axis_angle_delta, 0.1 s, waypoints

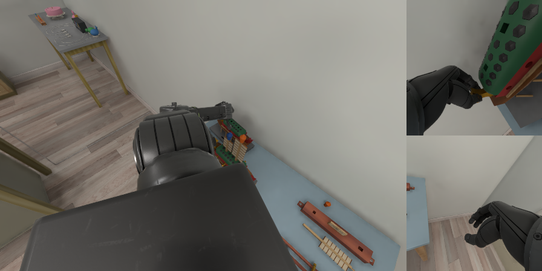R 362 -419 251, 9 24 -97, 94 -35 0, 22, tips 13 22 104, 20 57 106, 5 57 105, -8 33 56, -18 33 50. L 376 690 108, -22 52 -83, -92 -40 0, 6, tips 13 -30 104, 19 -48 106, 6 -48 104, -9 -36 47, -18 -35 43. Base. Head 73 52. Camera 73 70 789, 18 59 -79, 96 -29 0

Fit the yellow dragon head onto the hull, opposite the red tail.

right position: 0.1 0.1 0.1; rotation: 0.56 0.12 -0.82 0.6; gripper: 2.2; thumb: 0.1 -0.1 0.0; index: 0.0 0.1 0.0; ring: 0.0 0.0 0.0; little: 0.0 0.0 0.0
left position: -0.1 0.0 -0.9; rotation: -0.82 -0.15 -0.56 0.9; gripper: 0.0; thumb: 0.8 -4.2 -2.9; index: -0.4 2.5 -1.4; middle: -0.3 1.9 -1.2; ring: 0.0 0.0 0.0; little: 0.0 0.0 0.1
base: 0.0 0.0 0.0
